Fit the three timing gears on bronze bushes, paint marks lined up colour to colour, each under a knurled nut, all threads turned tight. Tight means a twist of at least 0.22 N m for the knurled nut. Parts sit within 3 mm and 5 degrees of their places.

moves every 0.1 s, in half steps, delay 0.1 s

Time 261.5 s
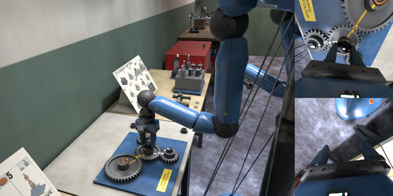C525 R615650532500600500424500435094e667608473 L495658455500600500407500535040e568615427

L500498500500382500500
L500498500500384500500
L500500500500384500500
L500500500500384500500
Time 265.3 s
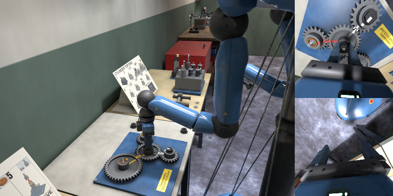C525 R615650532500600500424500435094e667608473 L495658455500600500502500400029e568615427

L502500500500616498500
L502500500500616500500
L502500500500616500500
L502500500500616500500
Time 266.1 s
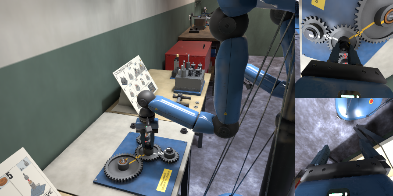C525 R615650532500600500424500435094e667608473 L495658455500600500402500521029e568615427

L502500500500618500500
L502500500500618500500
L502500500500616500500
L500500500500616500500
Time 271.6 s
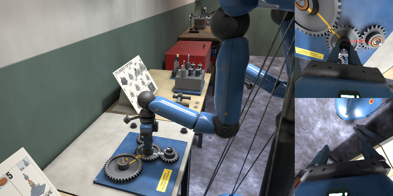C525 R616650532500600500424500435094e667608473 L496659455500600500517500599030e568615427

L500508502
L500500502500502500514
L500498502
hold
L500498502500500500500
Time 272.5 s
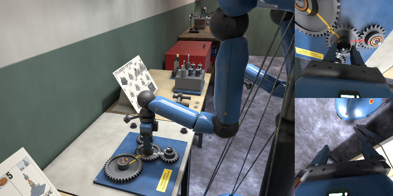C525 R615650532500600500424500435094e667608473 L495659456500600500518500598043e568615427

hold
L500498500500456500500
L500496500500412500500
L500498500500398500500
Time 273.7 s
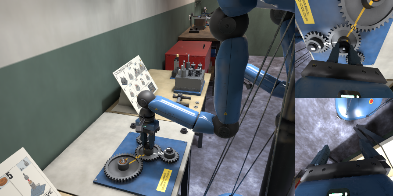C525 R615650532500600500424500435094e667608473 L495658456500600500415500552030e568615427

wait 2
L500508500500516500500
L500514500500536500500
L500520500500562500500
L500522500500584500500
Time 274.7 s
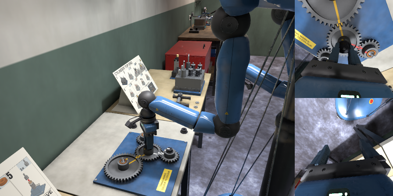C525 R616651532500600500424500435094e667608473 L496659455500600500488500599029e568615427

L498524500500550500500
hold
hold
hold
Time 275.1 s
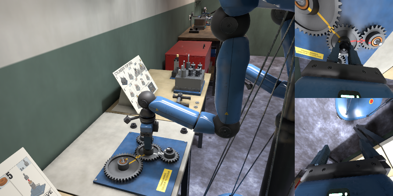C525 R616651532500600500424500435094e667608473 L496659455500600500517500599030e568615427

L498512502
L498502502500502498513
L498498502
L498498502500502500500
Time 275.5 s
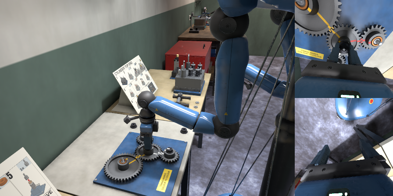C525 R615650532500600500424500435094e667609473 L496659455500600500517500599030e569615427

hold
L502496500500500500514
L502484500500498500500
L504470501500492500500
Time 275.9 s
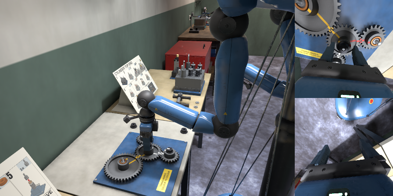C525 R615650532500600500424500435094e667608473 L496657456500600500517500599057e568615427

L514464511500468500500
L525466526500444500500
L539482539500432500500
L548502547500426500500
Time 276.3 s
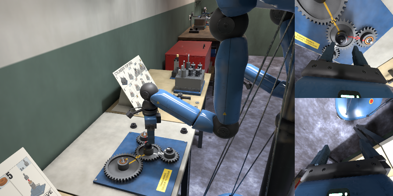C525 R615650532500600500424500435094e667608473 L500651459500600500487500599057e568615426

L549512549500424500500
L549514549500424500500
L551514549500422500500
L549514551500422500500
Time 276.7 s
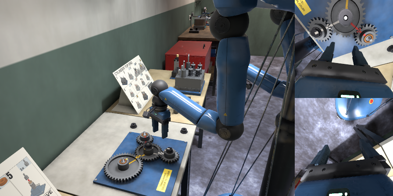C525 R615650532500600500424500435094e667608473 L512654472499600499429500570057e571615421

L549514551502424498500
L549512551502424498500
L551512549500424500500
L551514551500424500500
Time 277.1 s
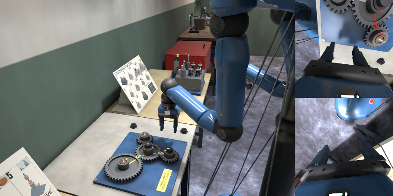C525 R615650532500600500424500435094e667608473 L522656482500600499404500526057e569615420

L549514551502424498500
L549514551502424498500
L549512551500424500500
L549514551500424500500
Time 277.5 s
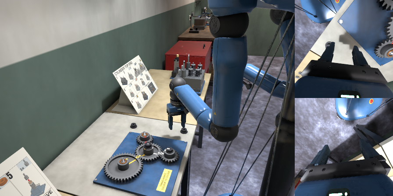C525 R615650532500600500424500435094e667608473 L535659494500600499408499462057e565615422

L545518548502426498500
L541522541502432498500
L527524528500448500500
L512524513500466500500
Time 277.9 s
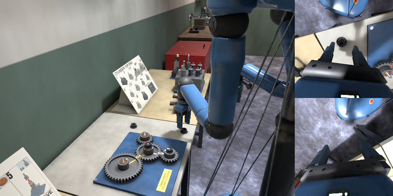C525 R615650532500600500424500435094e667608473 L543663503500600500434500425057e563615426

L503514505502482498500
hold
hold
hold
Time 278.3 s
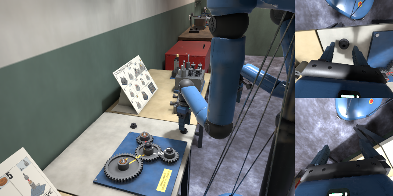C525 R615650532500600500424500435094e667608473 L544666504500600500443500418057e562616426

L498512500
L498526500
L498530500500500502500
L498526500
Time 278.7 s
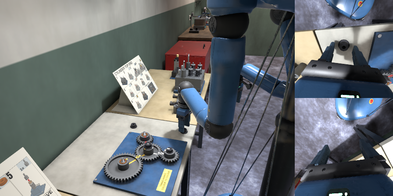C525 R615650532500600500424500435094e667608473 L543670504500600500443500418057e563616426

L500516500
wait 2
L500498500500500500463
hold
L500500500
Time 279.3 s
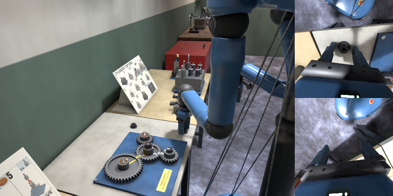C525 R615650532500600500424500435094e667608473 L543673504500600500443500418057e563615426

hold
hold
hold
hold
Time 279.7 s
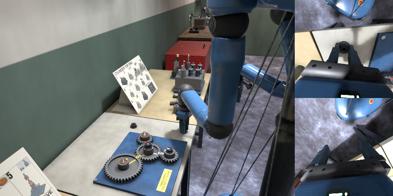C525 R615650532500600500424500435094e667608473 L543673504500600500443500418030e563615426

hold
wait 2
L498486500500494500500
L495470497500482500500
L487458493500460500500
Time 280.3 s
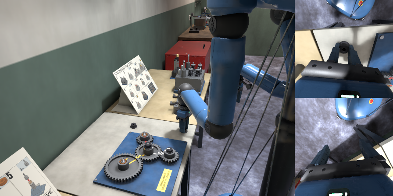C525 R615650532500600500424500435094e667608473 L543671503500600500447500415029e563616426

L478454489500438500500
L466456485500426500500
L459462481500424500500
L453470480500422500500
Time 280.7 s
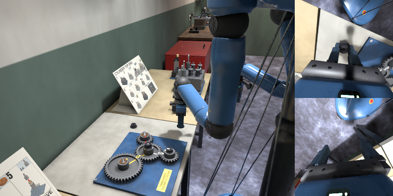C525 R615650532500600500424500435094e667608473 L537661501500600500492500400029e563615426

L450476477500422500500
L448482477500422500500
L446486477498420500500
L446486475498420500500
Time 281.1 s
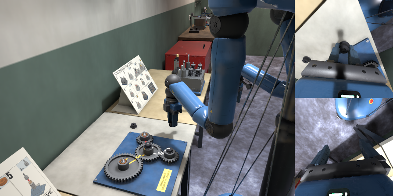C525 R615650532500600500424500435094e667608473 L525656496501600500551500414029e563616427

L446488475500422502500
L446490477500422502500
L446490477500422500500
L446488475500422500500
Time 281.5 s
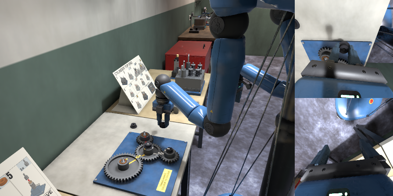C525 R615650532500600500424500435094e667608473 L513654490501600500591500459029e562616429

L446490475498422502500
L446492477498422502500
L446492477500422500500
L446494475500424500500
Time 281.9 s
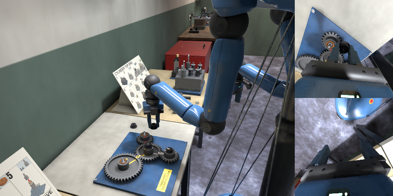C525 R615650532500600500424500435094e667608473 L501652485501600500598499519029e558615433

L450496477500430502500
L464502485500446502500
L478506489500464500500
L491504494498482500500
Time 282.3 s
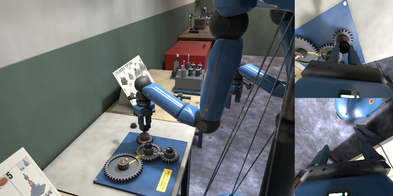C525 R615650532500600500424500435094e667608473 L491652480500600500579499562029e554615435

L498500500
L502500500500500500500
hold
L500500500
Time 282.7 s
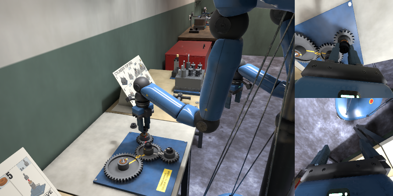C525 R615650532500600500424500435094e667608473 L491653480500600500575500566029e553615435

L500504502
L502510502
L502514500500500502500
L500516500
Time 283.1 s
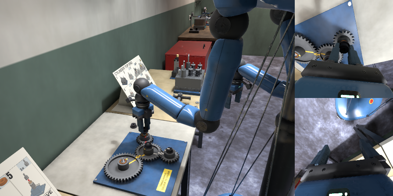C525 R615650532500600500424500435094e667608473 L491654480500600500575500566029e554615435

L500514500
L500512500
hold
L502504500
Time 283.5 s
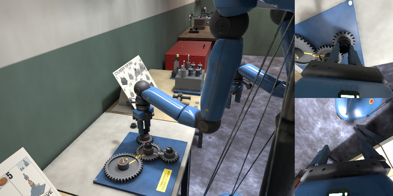C525 R615650532500600500424500435094e667608473 L491657480500600500575501566029e554615435

hold
hold
L500504500500550500500
L500504500500600500500
L500502500500616500500
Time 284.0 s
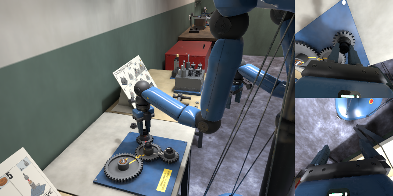C525 R615650532500600500424500435094e667608473 L491657480499600500590501544029e554615435

L500502500500618500500
L500502498500618500500
L500502498500618500500
L500502500500618500500
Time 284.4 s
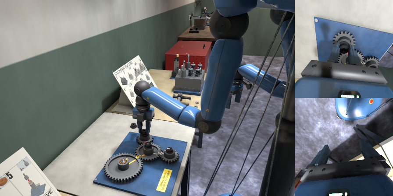C525 R615650532500600500424500435094e667608473 L491657480499600500590501457029e555615435

L500502500500618500500
L500502500500618500500
L500502500500618500500
L500502500500618500500
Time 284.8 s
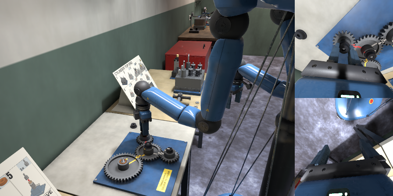C525 R615650532500600500424500435094e667608473 L491657480500600501512501401029e555615435

L500502500500618500500
L500502500500618500500
L500502500500618502500
L500502500500618502500
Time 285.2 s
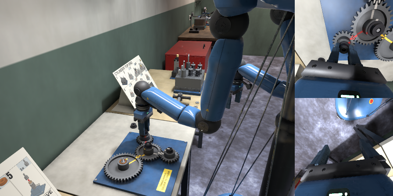C525 R615650532500600500424500435094e667608473 L491657480500600500438500422029e554615435

L500500500500618500500
L500500500500618500500
L500500500500618500500
L500500500500616500500
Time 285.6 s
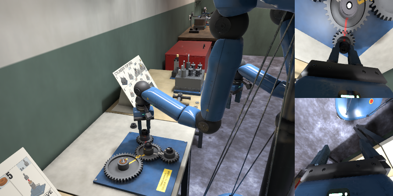C525 R615650532500600500424500435094e667608473 L491657480500600501400500501029e555615435

L500500500500616502500
L500500500500618502500
L502500500500616500500
L502500500500616500500
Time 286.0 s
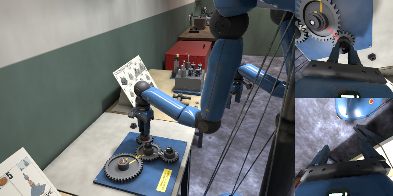C525 R615650532500600500424500435094e667608473 L491657480500600500447500585029e555615435

L502500500500618500500
L502500500500618500500
L502500500500608500511
L502500500500566500500
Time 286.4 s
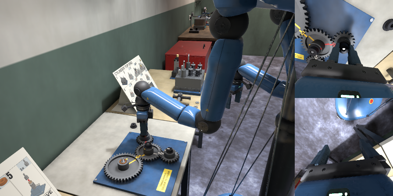C525 R615650532500600500424500435094e667608473 L491657480500600500522500597029e555615435

L502500498500522500500
hold
L502500498500500500500
hold
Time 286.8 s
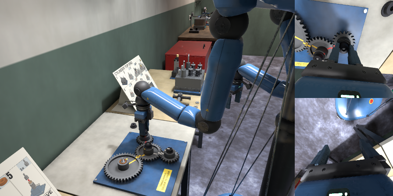C525 R615650532500600500424500435094e667608473 L491657480500600500541500591029e555615435

hold
hold
L500498500500490500500
L498498502500450500500
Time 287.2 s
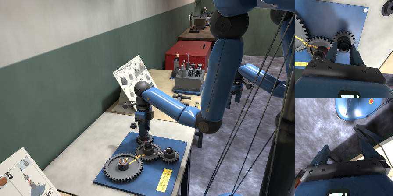C525 R615650532500600500424500435094e667608473 L491657480500600500540500592040e555615434

L498498502500406500500
L500498500500386500500
L500498500500384500500
L500500498500384500500
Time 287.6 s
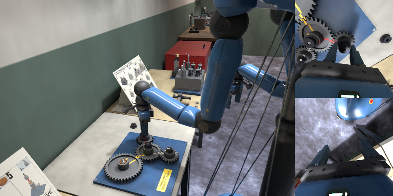C525 R615650532500600500424500435094e667608473 L491657480500600500461500592040e555615435

L500500500500384500500
L500500500500384500500
L500500500500384500500
L500500500500382500500
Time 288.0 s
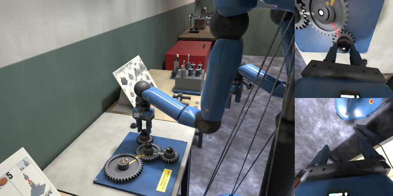C525 R615650532500600500424500435094e667608473 L491657480500600500407500537040e555615435

L500500500500382500500
L500500500500384500500
L500498500500384500500
L500498500500384500500
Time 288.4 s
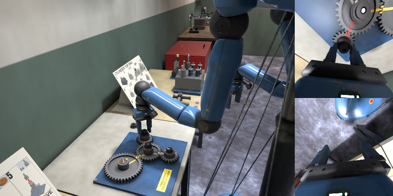C525 R615650532500600500424500435094e667608473 L491657480500600500419500441040e555615435

L500500500500384500500
L500500500502384500500
L500500500502382500500
L500500498500382498500
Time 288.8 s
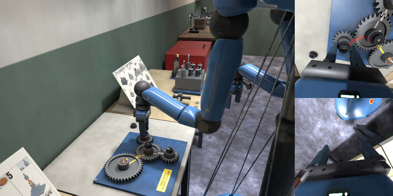C525 R615650532500600500424500435094e667608473 L491657480499600500485500401040e555615435

L500500500500384498500
L500500500500384500500
L502500500500384500500
L502498500500384500500
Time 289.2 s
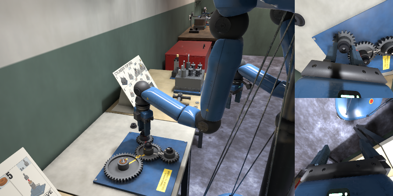C525 R615650532500600500424500435094e667608473 L491657480500600500576500435040e555615435

L500498500500384500500
L500500500500384500500
L500500500500382500500
L500500500500382500500
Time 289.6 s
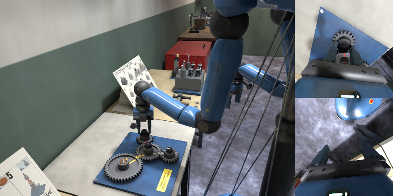C525 R615650532500600500424500435094e667608473 L491657480500600500600500508040e554615435

L500500500500392500479
L500500500500434500500
L500500500500478500500
hold
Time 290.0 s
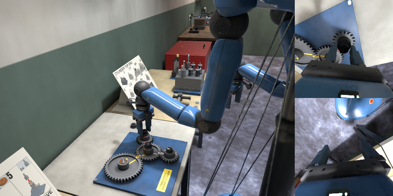C525 R615650532500600500424500435094e667608473 L491657480500600500576500566040e555615435

hold
hold
hold
hold
hold
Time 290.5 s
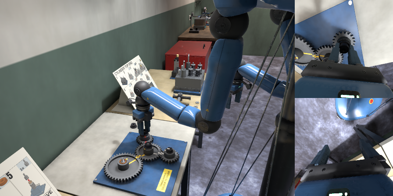C525 R615650532500600500424500435094e667608473 L491657480500600500575500566029e555615435

hold
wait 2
L500498500500550500500
L500500500500600500500
L500500500500614500500
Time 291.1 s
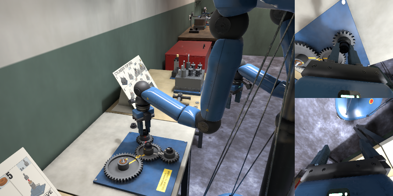C525 R615650532500600500424500435094e667608473 L491657480500600500594500533029e554615435

L500500500500616500500
L500500500500616500500
L500500500500616500500
L500500500500618500500
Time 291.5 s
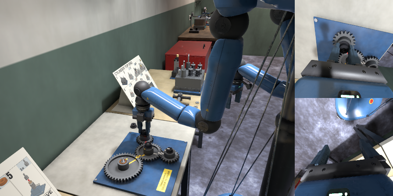C525 R615650532500600500424500435094e667608473 L491657480500600500590500457029e554615435

L500500500500618500500
L500500500500616500500
L500498500500616500500
L500498500500616500500
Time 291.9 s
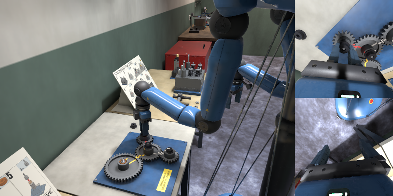C525 R615650532500600500424500435094e667608473 L491657480500600500523500403029e554615435

L500498500500618500500
L500498500500618500500
L500498500500616500500
L500498500500616500500
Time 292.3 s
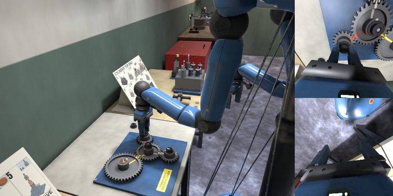C525 R615650532500600500424500435094e667608473 L491657480500600500437500422029e554615435

L500498500500616500500
L500498500500616500500
L500498500500618500500
L500498500500618500500
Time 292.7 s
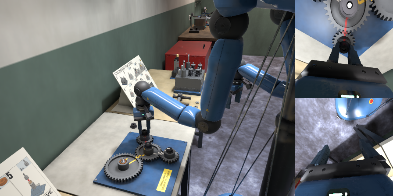C525 R615650532500600500424500435094e667608473 L491657480500600500400500500029e555615435

L500498500500616500500
L500498500500616500500
L500498500500616500500
L500498500500616500500
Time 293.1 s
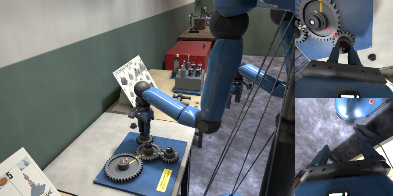C525 R615650532500600500424500435094e667608473 L491658480500600500438500578029e555615435

L500498500500618500500
L500498500500618500500
L500498500500608500511
L500498500500566500500
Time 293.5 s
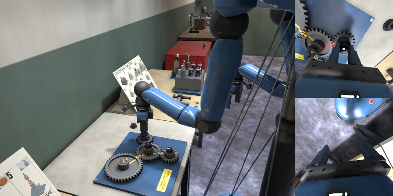C525 R615650532500600500424500435094e667608473 L491658480500600500522500598029e555615435

L500498500500522500500
L500498500500504500500
hold
hold
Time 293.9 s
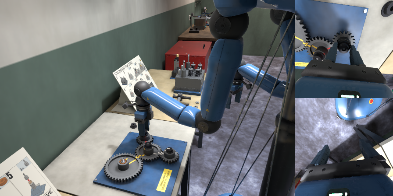C525 R615650532500600500424500435094e667608473 L491657480500600500541500591040e555615435

L502500498500492500500
L500500498500450500500
L500500500500406500500
L500500500500386500500
